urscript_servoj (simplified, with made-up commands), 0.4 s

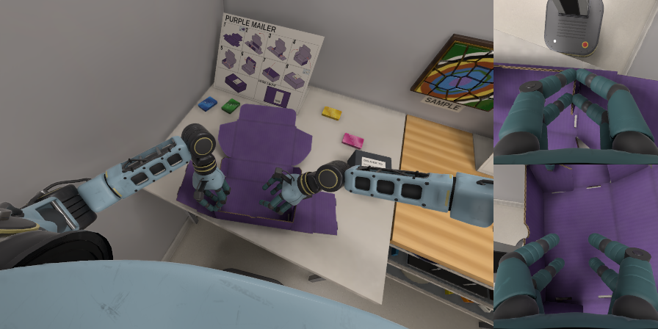R joints 71 33 -113 95 104 -27 45, 385 11 892, -7 63 -77, 100 1 -9, 34, tips 19 -27 130, 19 23 129, -19 26 130, -19 -24 130. L joints 18 39 -42 106 62 -99 -39, 325 165 898, -33 -17 -93, -13 98 -14, 0, tips 18 7 131, 19 -6 130, -19 -11 129, -19 3 128. Torso joints 831. Base. Head 13 59. Camera 116 17 1515, 50 12 -86, 23 -97 0
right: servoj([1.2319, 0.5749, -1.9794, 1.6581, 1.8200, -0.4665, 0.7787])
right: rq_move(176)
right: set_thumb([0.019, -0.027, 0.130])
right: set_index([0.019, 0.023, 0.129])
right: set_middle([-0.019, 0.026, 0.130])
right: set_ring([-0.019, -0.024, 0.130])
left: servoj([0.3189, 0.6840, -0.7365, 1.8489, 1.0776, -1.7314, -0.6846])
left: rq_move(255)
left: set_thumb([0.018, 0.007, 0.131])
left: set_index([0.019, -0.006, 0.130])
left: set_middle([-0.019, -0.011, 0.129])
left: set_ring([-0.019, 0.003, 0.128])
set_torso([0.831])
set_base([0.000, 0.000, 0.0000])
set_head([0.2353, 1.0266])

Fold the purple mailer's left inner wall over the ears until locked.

right: servoj([1.0133, 0.7168, -1.5654, 1.3375, 2.4225, -0.8699, 0.3418])
right: rq_move(130)
right: set_thumb([0.019, -0.035, 0.131])
right: set_index([0.019, 0.036, 0.131])
right: set_middle([-0.019, 0.035, 0.131])
right: set_ring([-0.019, -0.036, 0.131])
left: servoj([0.3160, 0.6782, -0.7466, 1.8266, 1.0612, -1.7170, -0.6935])
left: set_thumb([0.018, 0.004, 0.130])
left: set_index([0.019, -0.003, 0.129])
left: set_middle([-0.019, -0.007, 0.129])
left: set_ring([-0.019, 0.003, 0.129])
set_base([0.000, 0.000, 0.0001])
